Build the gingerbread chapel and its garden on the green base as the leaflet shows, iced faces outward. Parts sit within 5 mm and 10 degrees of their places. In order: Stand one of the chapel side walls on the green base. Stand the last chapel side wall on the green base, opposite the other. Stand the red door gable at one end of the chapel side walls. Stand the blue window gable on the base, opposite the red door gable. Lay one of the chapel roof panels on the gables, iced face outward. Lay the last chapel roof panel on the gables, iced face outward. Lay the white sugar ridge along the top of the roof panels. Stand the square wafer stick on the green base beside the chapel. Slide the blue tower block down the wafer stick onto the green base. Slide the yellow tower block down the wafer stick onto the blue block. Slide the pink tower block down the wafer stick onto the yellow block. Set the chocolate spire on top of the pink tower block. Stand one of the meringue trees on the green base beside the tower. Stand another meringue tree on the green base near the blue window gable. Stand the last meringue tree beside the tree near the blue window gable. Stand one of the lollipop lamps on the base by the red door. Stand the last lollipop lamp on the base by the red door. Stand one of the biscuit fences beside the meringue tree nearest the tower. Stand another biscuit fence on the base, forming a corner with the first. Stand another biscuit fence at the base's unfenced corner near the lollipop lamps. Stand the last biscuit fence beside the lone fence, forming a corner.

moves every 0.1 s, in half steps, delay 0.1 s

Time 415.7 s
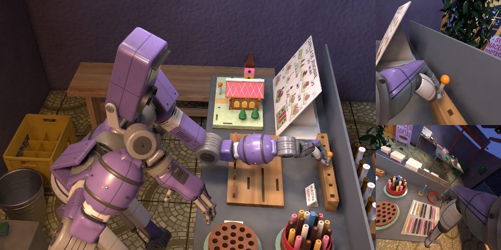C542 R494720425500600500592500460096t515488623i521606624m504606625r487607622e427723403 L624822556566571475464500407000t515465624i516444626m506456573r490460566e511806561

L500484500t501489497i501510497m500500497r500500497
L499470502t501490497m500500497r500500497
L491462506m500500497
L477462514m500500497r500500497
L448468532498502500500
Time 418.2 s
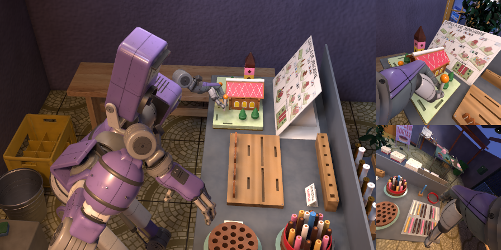C542 R494720425500600500592500460096t515488623i521606624m504606625r487607622e427723403 L528812637554571454441493419000t515464624i516444626m506455563r490458557e437815598

L481548596507498494500
L507550568
L524544535
L520526513502500501500
L507510504
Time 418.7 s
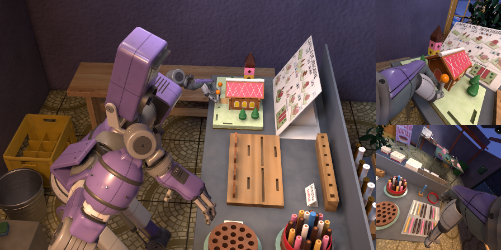C542 R494720425500600500592500460096t515488623i521606624m504606625r487607622e427723403 L524824658558570458441499419000t515464624i516444626m506455563r490458557e439814602

L502502500
hold
hold
hold
L500502500500500498500
L500506500499500496500
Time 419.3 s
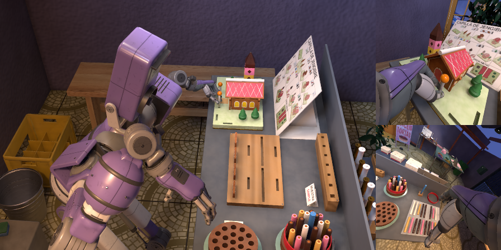C542 R494720425500600500592500460096t515488623i521606624m504606625r487607622e427723403 L525825658557571459441500419000t515464624i516444626m506455563r490458557e439814602

L500510500499500496500
L500510500499500496500
L500508500
hold
L500504500
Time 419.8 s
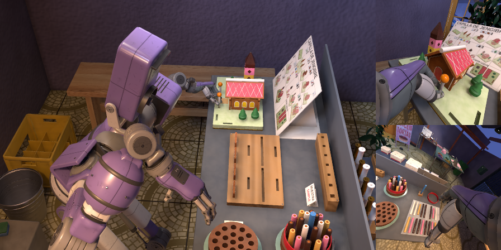C542 R494720425500600500592500460096t515488623i521606624m504606625r487607622e427723403 L525827658559569458441501419000t515464624i516444626m506455563r490458557e440815601

L500506500
L500506500
L500506500
L500508500
L500510500
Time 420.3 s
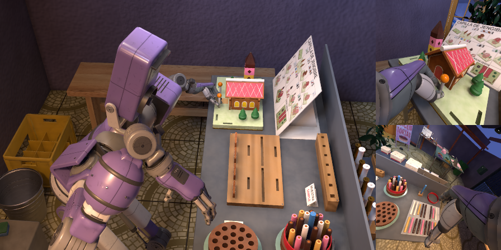C542 R494720425500600500592500460096t515488623i521606624m504606625r487607622e427723403 L525828658559569458441501419000t515464624i516444626m506455563r490458557e440815601

L500510500
L500510500498500500500
L500508500
hold
hold
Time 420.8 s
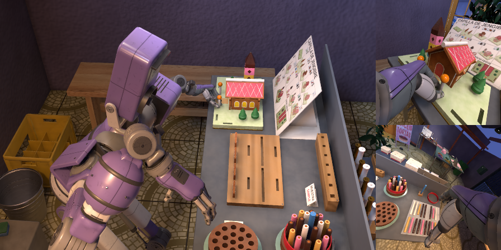C542 R494720425500600500592500460096t515488623i521606624m504606625r487607622e427723403 L525831658559568457441500419000t515464624i516444626m506455563r490458557e440815600

Lt501492498m500500499r500499499
Lt501494499i501508497
Lt501496499i501506498m500500501r500500501
Lt501497499i501504498
Lt500498500i500501500m500500501r500500501
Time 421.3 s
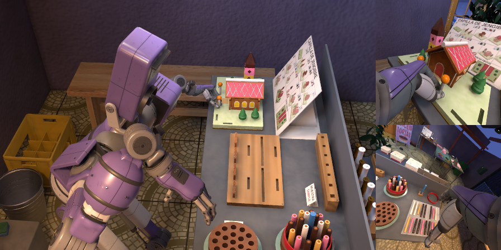C542 R494720425500600500592500460096t515488623i521606624m504606625r487607622e427723403 L525831658559568457441500419000t515465625i516445626m506455563r490457556e440815600

Lt499500500i500499500m500500499r500500499
Lt500501500i500499500
Li500498500
Lt500502500i500498500
Lt500505500i499493500m500500502r500500501
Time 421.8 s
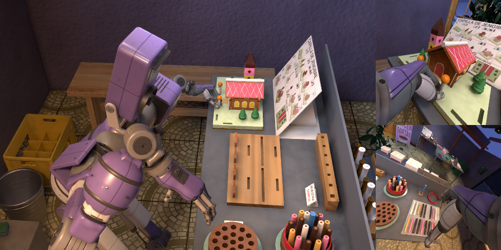C542 R494720425500600500592500460096t515488623i521606624m504606625r487607622e427723403 L525831658559568457441500419003t515466625i516443626m506455563r490457556e440815600

Lt500508500i499490500m500499504r500501505
Lt500506500i499492500m500500505r500503506
Lm500502507r500502507
Lr500501505
Lm500501504r500500504
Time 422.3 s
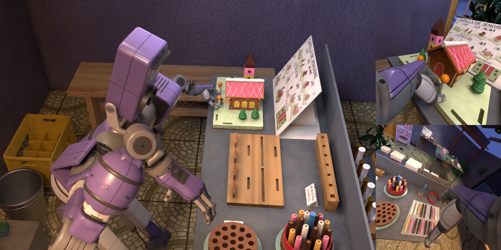C542 R494720425500600500592500460096t515488623i521606624m504606625r487607622e427723403 L525831658559568457441500419014t515474625i515433626m506455569r490460562e440815600

Lm500500502
Lm500500502
Lm500500502
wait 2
L488484509
L474470519
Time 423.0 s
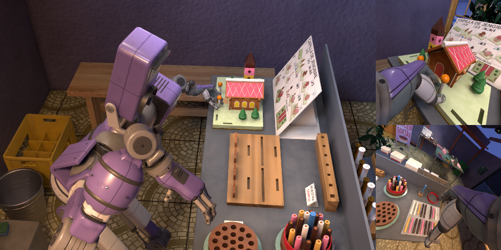C542 R494720425500600500592500460096t515488623i521606624m504606625r487607622e427723403 L525831658559568457441500419014t515474625i515432626m507457574r490460566e440815600

L466460519500504502500
L462454514500510502500
L463450501503526503500
L465450486506544507500e486460551
L476458479508554508500e497458554
